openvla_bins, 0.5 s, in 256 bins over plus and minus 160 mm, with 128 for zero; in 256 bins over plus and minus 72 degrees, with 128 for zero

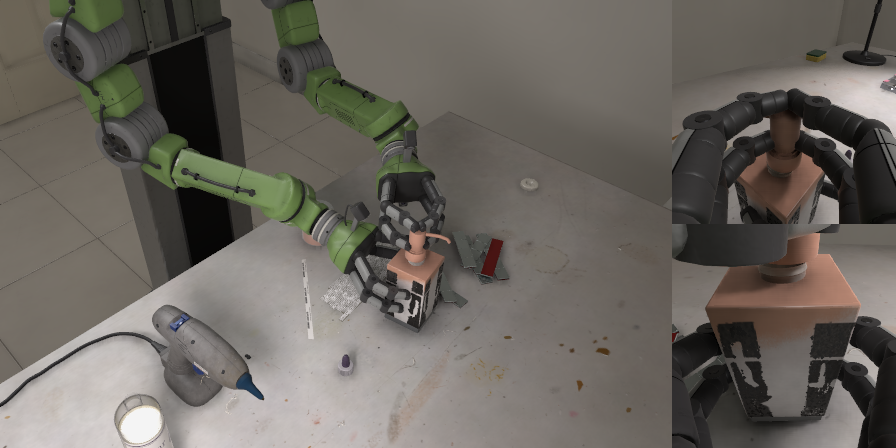R 119 96 988, 80 54 -25, -56 54 -63, 59, tips 19 -37 146, 18 38 146, -18 38 146, -18 -37 146. L 121 14 917, 10 73 -67, -100 6 -7, 0, tips 19 7 144, 18 -3 143, -18 -12 146, -18 14 146. Camera 782, 0 -76 -65

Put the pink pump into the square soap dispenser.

128 128 128 128 128 128 89 128 128 128 128 128 128 128 128 128 128 128 128 129 129 129 128 128 128 0 128 128 128 128 128 128 128 128 128 128 128 128
